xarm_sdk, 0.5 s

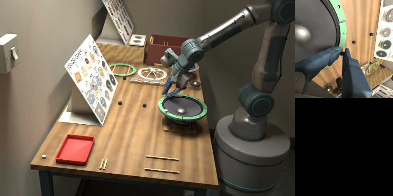R 400 156 115, 39 -9 -92, 90 -19 40, 11. Base. Camera -15 1319 762, 35 -80 -49, -90 -44 8
arm.set_servo_cartesian([400.2, 155.7, 114.5, 156.5, 0.7, 78.1])
arm.set_gripper_position(101)
base.move(0.0, 0.0, 0.0)

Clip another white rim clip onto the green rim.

arm.set_servo_cartesian([400.6, 155.0, 106.6, 156.5, 0.6, 78.1])
arm.set_gripper_position(75)
